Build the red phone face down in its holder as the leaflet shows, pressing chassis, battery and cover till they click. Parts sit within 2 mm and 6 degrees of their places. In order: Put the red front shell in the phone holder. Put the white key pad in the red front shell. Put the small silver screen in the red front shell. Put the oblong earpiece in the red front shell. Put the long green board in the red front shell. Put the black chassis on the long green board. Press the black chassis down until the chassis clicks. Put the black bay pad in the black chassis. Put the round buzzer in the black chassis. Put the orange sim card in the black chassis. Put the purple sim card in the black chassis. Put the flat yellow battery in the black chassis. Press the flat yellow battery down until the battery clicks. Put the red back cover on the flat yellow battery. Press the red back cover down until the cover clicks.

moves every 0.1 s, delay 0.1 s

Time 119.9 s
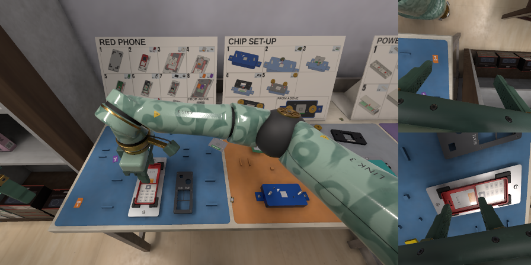C548 R466605306497600501500501400049e539557300 L399585283500600500401500517110e363548222 E500548

hold
hold
R502486499 L512501509500505500493
R506472500 L524502519500511500483
R518465502 L534503528500515500500
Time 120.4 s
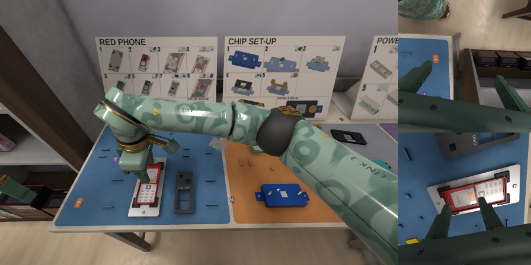C548 R466603306497600501500501400049e539555301 L400586285500600500402501520103e363547225 E500548

R532468503 L540504531500518500489
R543478505 L545504530501520499500
R550491506 L549504526501520499490
R553497506499500499500 L551504519501520499500e523472553
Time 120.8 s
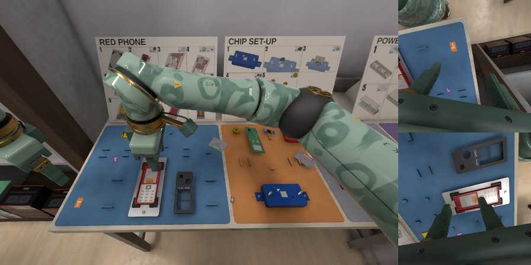C548 R477590308497600501500501400049e551548304 L416587297500600499410500543082e365532246 E500548

R554499505 L553504513501520499490
R554499503 L554504507501520499500
R553499501500500499500 L555504502500519499490
R554499499 L555504498500520499500
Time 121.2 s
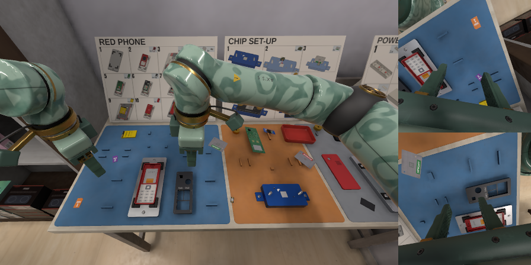C548 R500589310497600501500501400049e572548304 L438589303499600500426500567062e376521268 E500548

R554499497 L555504495500520499490
R554499494 L555504491500519499500
R553499491500500498500 L555504489501519499490
R553499489 L555504487501520499500
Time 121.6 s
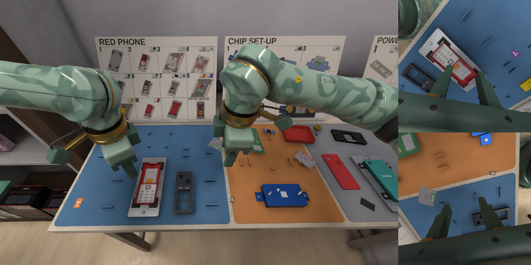C548 R522589309497600501500501400049e594548298 L461591301499600499448500585042e393518286 E500548

R552498489 L554503487500520498500
R553499491499500499500 L554503488500519498500
R553499493 L555503488500519499500
R554499495 L555503489500519499500
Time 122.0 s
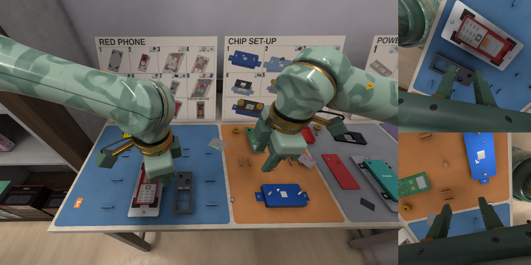C548 R544588305498600501500501400049e614546286 L483593297500600500474500596032e414518298 E500548

R554498496 L555503490500519499500
R553498495 L555503491500520499500
R551499491500500499500 L554504491500520499500
R550500485 L551508491500519499500
